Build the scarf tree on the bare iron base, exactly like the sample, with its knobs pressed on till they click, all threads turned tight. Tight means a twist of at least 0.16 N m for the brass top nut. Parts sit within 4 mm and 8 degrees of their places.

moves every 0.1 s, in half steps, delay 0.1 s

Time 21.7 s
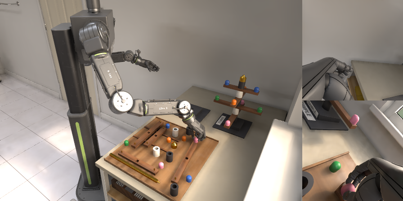C529 R557673465494600501596506473013t513525604i521550604m505553604r491536547l481535543e467612448 L504634606565550443442485420081t513510603i518411604m503410605r489410602l476412586e387611606

hold
R497512497500498503500t503528488i497488495m499487494
R497500497t500499500i500499500m500499500
R500494497i500501500m500501500
R500486497t500498500i500501500m501501500
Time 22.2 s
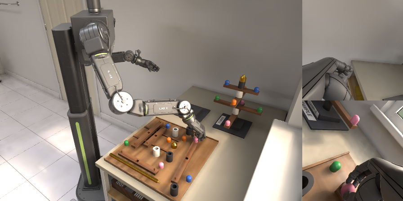C529 R557673465494600501596506474016t513524604i521551605m505554604r491536547l481535543e467612448 L504634606565551443442484420081t513510603i518411604m503410605r489410602l476412586e387611606

R499474499t500499500i500502500m500502500
R499464501500502500500t500499500i500502500m500503500
R512468516500508497500t500492499i500509500m500510500r500498502l500499503
R529480531500514494500t500491500i499510501m500510501r500499502
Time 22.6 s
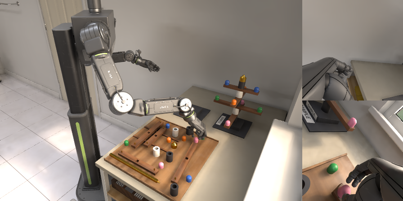C529 R557669465493600501596507473023t513521604i521555605m505558604r491536547l481534543e467611447 L504634606565551443442485420081t513510603i518411604m503410605r489410602l476412586e387611606

R541488544497522491500t500493500m500506501r500498505l501499505
R544492547496526490500r500499503l501500503
R540502542497522491500r501498504l501500503
R530510532499514493500t500501500i500501500
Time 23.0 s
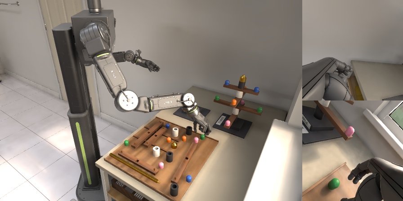C529 R565667472498600500592502460037t513514604i520563606m505564605r492534552l482534548e473613456 L505634606565551443442484420081t513510603i518411604m503410605r489410602l476412586e387611606

R518512519t500501500r500499502
Rr500500502l500500501
hold
hold
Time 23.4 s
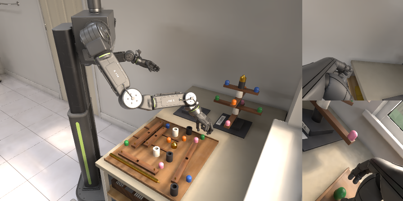C529 R567669475500600500591500458037t513515604i520564606m505564605r492533554l482534549e475613460 L505634606565551443442484420081t513510603i518411604m503410605r489410602l476412586e387611606

Rr500501501l500499501
hold
R497506500500502500500t500505500i500494500m500495500
R499518499
R499530499i500494500m500495500
R499534499t500504500i500494500m500495500
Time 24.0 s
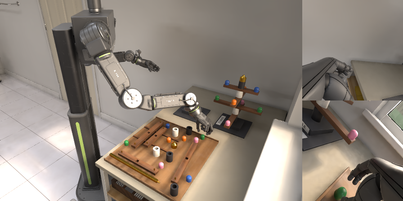C529 R567671475500600500590500457029t513518604i520559606m505560605r492534555l482533550e475613461 L505634606565551443442485420081t513510603i518411604m503410605r489410602l476412586e387611606

R500532500t500503500i500494500m500495500
R497522500t500503500i500494500m500495500
R497512500t500504500i500494500m500495500
R497504500t500504500i500494500m500495500
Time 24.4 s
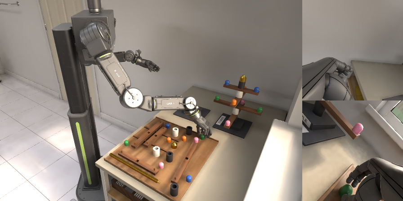C529 R568676475500600500590500457020t513521604i520553606m505554605r492534555l482533550e476614463 L505634606565551443442484420081t513510603i518411604m503410605r489410602l476412586e387611606

Rt500499500i499499500m500497500
Rt500505499i499496499m500498499
Rt501512497i498494498m500496498r500500498l501500498
Rt502517495i499492497m500494497
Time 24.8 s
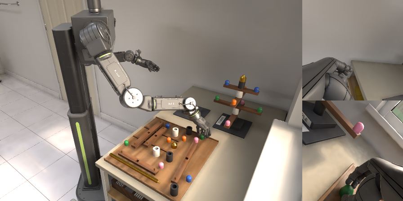C529 R567676475500600500590500457018t513521605i520551606m505552606r492534555l482533550e476614463 L504634606565551443442485420081t513510603i518411604m503410605r489410602l476412586e387611606

Rr500500497
Rt502517496i499491497m500493497l501500498
R497486500t501516496i498491497r500500498
R497458500500498500500r500500498l500500498
R480434511500490500500
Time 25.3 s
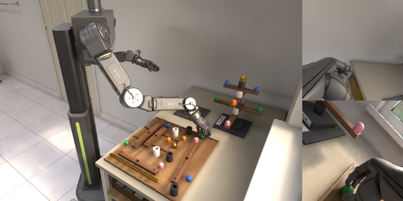C529 R567675475500600500590500457015t513523604i521550606m506552605r492534552l483533547e476614462 L505634606565551443442484420081t513510603i518411604m503410605r489410602l476412586e387611606

R448422527500480500500t502516495r500500498l500500498e456502445
R415430544500468500500
R392448555500460500500r499500498l500501498
R382466562500454500500
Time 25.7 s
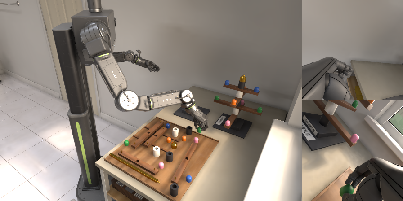C529 R559663479500600500595499468015t512523604i520550606m506552605r492534550l483533545e466614452 L505634606565551443442484420081t513510603i518411604m503410605r489410602l476412586e387611606

R382480565501452501500
R382486565501450501500r500501499l500501499
R382492565501450501500
R379498564501452501500
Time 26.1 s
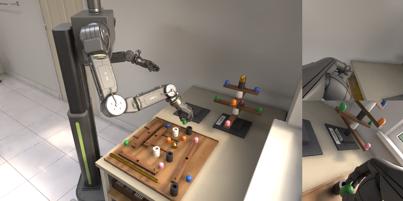C529 R539660490501600500600499496015t513523604i520550606m506552605r492534548l482534544e454614444 L505634606565551443442484420081t513510603i518411604m503410605r489410602l476412586e387611606

R375506566501456501500e444488464
R385514562501462501500r500501499l500501499
R401520552501472501500
R430520539
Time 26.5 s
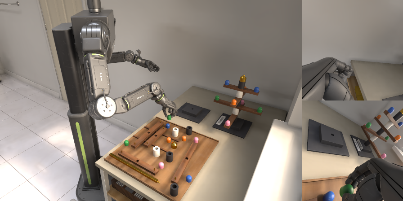C529 R522660499501600500598499518015t513523604i520550606m506552605r492535548l482535543e447613440 L504634606565551443442485420081t513510603i518411604m503410605r489410602l476412586e387611606

R460514521
hold
hold
hold
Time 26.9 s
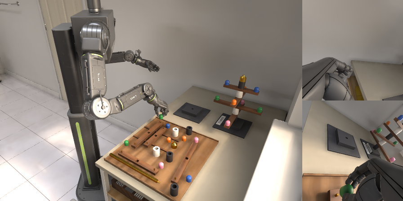C529 R513663504500600500597500525015t513523604i520550606m506552605r492535547l482535542e442613440 L504634606565551443442485420081t513510603i518411604m503410605r489410602l476412586e387611606

hold
hold
hold
R501500499
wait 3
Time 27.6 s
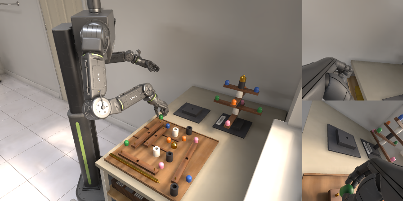C529 R513663504500600500597500525015t513523604i520550606m506552605r492535547l482535542e443613440 L504634606565551443442485420081t513510603i518411604m503410605r489410602l476412586e387611606

hold
R498514504494498505500
R497526506490498510500
R500532506
R500526503
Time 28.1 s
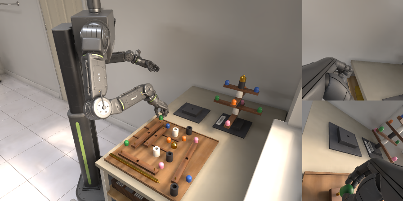C529 R513666505497600497597504525015t513523604i520550606m506552605r492535547l482535542e444615442 L504634606565551443442485420081t513510603i518411604m503410605r489410602l476412586e387611606

R500518500499500501500
R497514500
R497514500
R499516501499500501500
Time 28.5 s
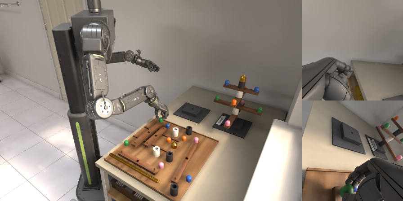C529 R513669505496600496597505525015t513523604i520550606m506552605r492535547l482535542e444615443 L504634606565551443442485420081t513510603i518411604m503410605r489410602l476412586e387611606

R501518504490500507500t503516495r500501500
R503520506481500512500
R503518506483500511500
hold
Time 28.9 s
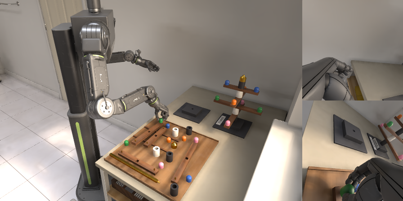C529 R513671505492599490596511525015t513523604i520549605m505552605r492536547l482535542e447617447 L504634606565551443442485420081t513510603i518411604m503410605r489410602l476412586e387611606

R500508500496500504500i499494498
hold
Rt501514496i499495498m499494498
Rt500512497m499495498
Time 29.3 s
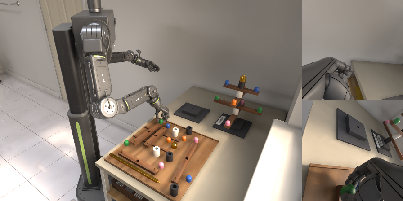C529 R513673505489598487596514524015t514523604i521549606m505552605r492536547l482535542e448617448 L505634606565551443442484420081t513510603i518411604m503410605r489410602l476412586e387611606

R499502499t501521493i498491496m499491496l500499501
R499508499t503532486i496485494m500485493r500500501
R497516497t504537481i496482492m500482491
R497522497r499500500
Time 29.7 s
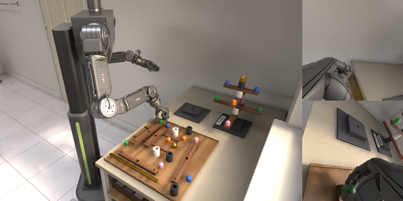C529 R513673505489598487596514524014t514524604i520549605m505552605r492536548l481534543e448617448 L504634606565551443442485420081t513510603i518411604m503410605r489410602l476412586e387611606

R496526496t504540477i497478489m500480489l501501500
R496524493t502542473i500474486m503481490r500500499
R496522493t503544469i499473485m503479488
Rt500540472i496476486m502476486
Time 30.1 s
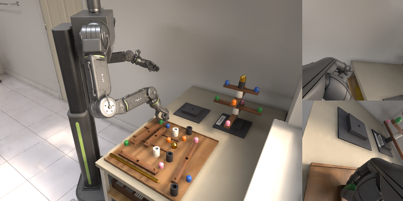C529 R513675506490599487596513524007t520529602i519547605m502550604r491536548l482535543e447618448 L504634606565551443442485420081t513510603i518411604m503410605r489410602l476412586e387611606

R500506497t501528478i495476486m500489494
Rt501528478i494474486m500498501
R499498501t493491507i501498501m501515514r500498508l500497507
Rt493492507i500496501m501514513
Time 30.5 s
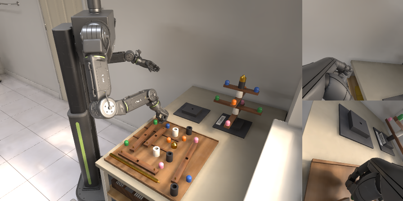C529 R513677505489598487596514524000t519544598i520547605m504528593r492536547l482535543e447618448 L505634606565551443442485420081t513510603i518411604m503410605r489410602l476412586e387611606

Rt494494506i500495500l500498506
Rt499510496i497490496m500498499r500500502l500500501
Rt502526486i495483492m499490494r500500498l501501498
Rt500516493i497489496m500495498
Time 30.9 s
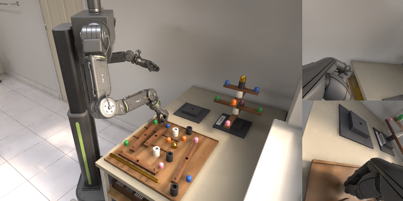C529 R513677505489598487596514524000t514538604i521544606m505539604r492534555l482532550e447618448 L504634606565551443442485420081t513510603i518411604m503410605r489410602l476412586e387611606

R499496499503500497500t502520489i496485494m499493496l501501498
R497488497513500490500t500508496i497492497m500499499r500500498l500500498
R496484496519500488500t497497500i499497499m500504502r500500498l500500498
R496486496516500491500t497496500i501497499m500504502r500500498l500500498
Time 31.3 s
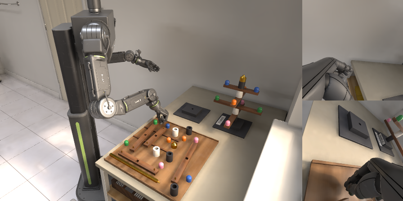C529 R513676505492599490596510525000t514541603i520545606m505537603r492534552l482533547e445617446 L505634606565551443442484420081t513510603i518411604m503410605r489410602l476412586e387611606

Rt498499499i500497499r500501499l500500499
R499498499503500497500t498501499i499497499m499502501
hold
hold
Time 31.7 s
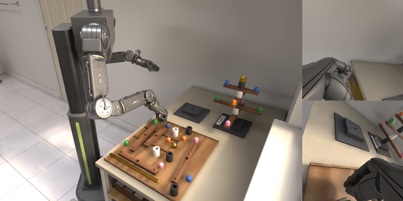C529 R513675504495600496597506525000t514538603i521544606m505538603r492535551l482533546e444616444 L504634606565551443442485420081t513510603i518411604m503410605r489410602l476412586e387611606

hold
R499498501t499496500i500501500m500506502r500500501l500500501
Rt499487501i501509501m500515503r500500502l500500502
Rt499479501i501516501m500521503l500500503
Rt498480501i500517500m500520502l500500503
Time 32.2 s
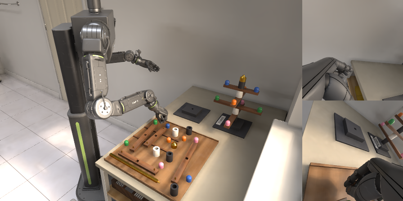C529 R513675505495600496597506525002t513533603i521548607m504546605r492535552l482533547e443616445 L504634606565551443442485420081t513510603i518411604m503410605r489410602l476412586e387611606

R499496499t499486500i499511499m501511500r500500502l500499502
R499482499t500494501l500500501
R499468499i499501499l500500501
R500470500t500501501r500499501
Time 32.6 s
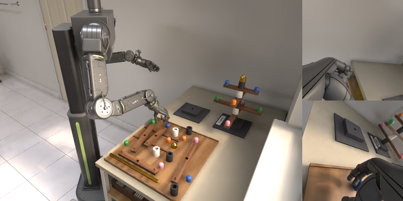C529 R513673505495600496597506525032t512516604i521562606m505561606r492535554l482533549e443616444 L504634606565551443442485420081t513510603i518411604m503410605r489410602l476412586e387611606

hold
Rt500502500i500499500
Rr500500501
hold
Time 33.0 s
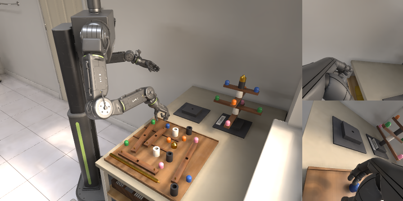C529 R513670505495600496597506525030t512518604i520560605m505561606r492534555l482533550e444615443 L504634606565551443442485420081t513510603i518411604m503410605r489410602l476412586e387611606

hold
R496480498t500499500i500502500m500501500
R490464498501498499500
R471462492503488497500
R452476487506480495500
R442488483507474493500
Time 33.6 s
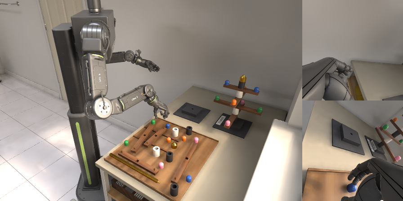C529 R511666504496600496596505527032t512517604i520562605m505562606r492534556l482533550e443614441 L505634606565551443442484420081t513510603i518411604m503410605r489410602l476412586e387611606

R442496483507476493500
R461498488506482497500
R479500495
hold
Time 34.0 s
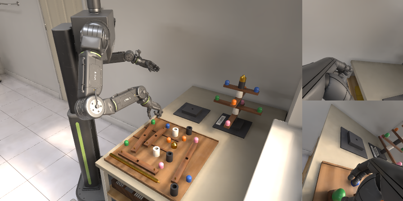C529 R502665501500600500591500541033t512517604i520562605m505562606r492534556l482533550e437607432 L504634606565551443442485420081t513510603i518411604m503410605r489410602l476412586e387611606

hold
hold
hold
R500512500
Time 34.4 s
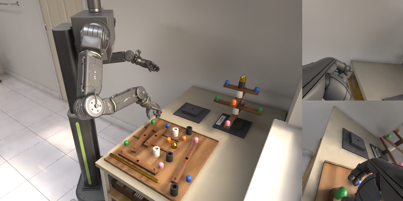C529 R502665502500600500591500541033t512517604i520562605m505562606r492534556l482533550e438607432 L504634606565551443442485420081t513510603i518411604m503410605r489410602l476412586e387611606

R501524501
R501532501
R500528500
R500522500
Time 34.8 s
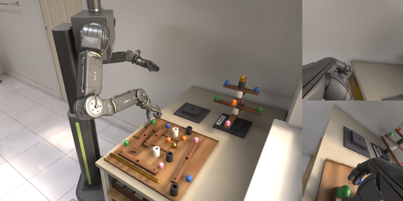C529 R502669502500600500591500541033t512517604i520562605m505562606r492534556l482533550e437608433 L504634606565551443442485420081t513510603i518411604m503410605r489410602l476412586e387611606

R500514500
R500508500
hold
hold
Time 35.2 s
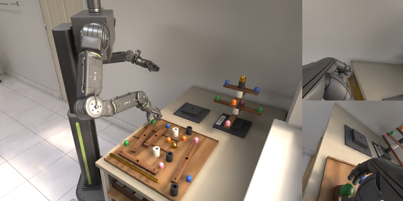C529 R502671502500600500591500541033t512517604i520562605m505562606r492534556l482533550e437609434 L504634606565551443442485420081t513510603i518411604m503410605r489410602l476412586e387611606

hold
Rt500505500i500494500m500494500
hold
Rt500505500i500494500m500494500
Rt500504500i500494500m500494500
Rt500504500i500494500m500494500
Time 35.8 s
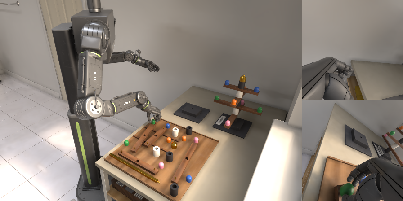C529 R502671502500600500591500541022t512521604i520556606m505556606r492534556l482533550e437609434 L504634606565551443442485420081t513510603i518411604m503410605r489410602l476412586e387611606

Rt500504500i500494500m500494500
Rt500501499i499498499m500498499
Rt501508498i499497499m500497498r500500499l501500499
Rt502514496i499495498m500495497r500500497l501500498
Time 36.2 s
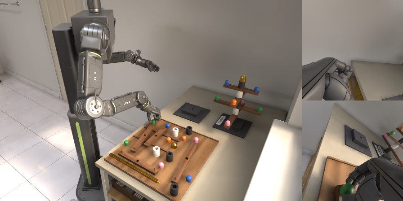C529 R502671502500600500591500541018t512522605i521552606m505552606r492534556l482533550e437609434 L504634606565551443442485420081t513510603i518411604m503410605r489410602l476412586e387611606

Rt502517495i499493498m500493497
R500500503494500500500l500500498
R501504507486500505500i498492498m500492497r500500498l500500498
R503506511477500508500r500500498
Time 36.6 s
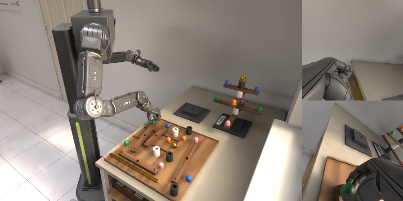C529 R502671502500600499591501541016t513524604i520553606m505552605r492534553l482533548e437610435 L504634606565551443442485420081t513510603i518411604m503410605r489410602l476412586e387611606

R504508513473500512500i498492497r500500498l501500498
R504506510476500509500
R503504506484500507500t501515496r499500498l500500498
hold
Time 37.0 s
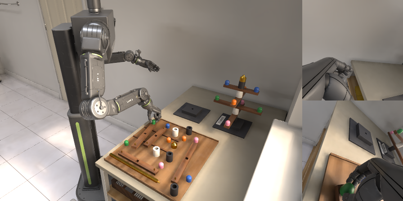C529 R503672503494599486591511540016t513524604i520553605m505552605r492534551l483533546e441613439 L504634606565551443442485420081t513510603i518411604m503410605r489410602l476412586e387611606

hold
Rr500501498l500501499
hold
R497502500t501520493i499490497m499491496
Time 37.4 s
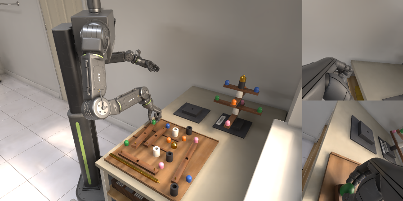C529 R503672503493598483591513540016t513523604i520552605m505552605r492534549l482534544e442614441 L504634606565551443442485420081t513510603i518411604m503410605r489410602l476412586e387611606

R499506499t504535483i497482493m499483491r500501500l500501500
R497512497t507547469i496475488m498476485r500501500
R497518497t508546469i496474487r500501499l500501499
R496522496
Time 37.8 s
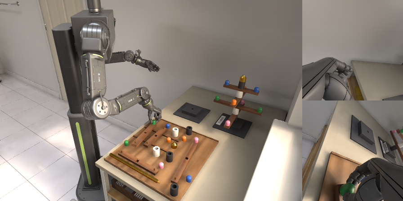C529 R503673503494598483591513540014t512525604i520552605m506552605r492535548l482535544e441614441 L504634606565551443442485420081t513510603i518411604m503410605r489410602l476412586e387611606

R497524494t509545468m498475484
R497524494
hold
R499520493
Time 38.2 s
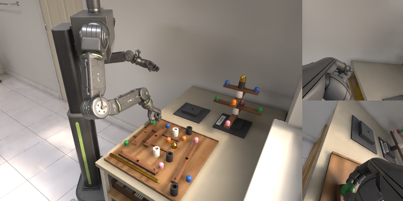C529 R503674503494598483591512540014t511525603i520551605m505551605r492536547l482535543e441614441 L504634606565550443442485420081t513510603i518411604m503410605r489410602l476412586e387611606

R499518493
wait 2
R497504491510500499500t508541476i496478490m499479488r500501499
R496490490517500495500t506535482i497482492m500482491
R495486489526500492500t505528488i497486494m500486493
